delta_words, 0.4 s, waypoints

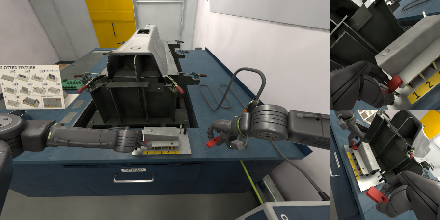R 188 392 285, 0 100 0, -50 0 87, 15, tips 12 25 104, 19 53 106, 6 53 105, -8 36 47, -18 36 43. L -124 515 359, -1 100 6, 1 6 -100, 19, tips 13 -23 105, 20 -55 106, 6 -54 106, -9 -36 47, -18 -35 42. Base. Head 0 40. Camera 1329, 0 65 76, 100 0 0

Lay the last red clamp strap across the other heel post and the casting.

R right 0 tipaway 0 close 15t502517494i499491497m500493497r500499500l500500500 L right 0 open 10t500505500i500495500m500494500r500502505l500501503 B500500500 E501500
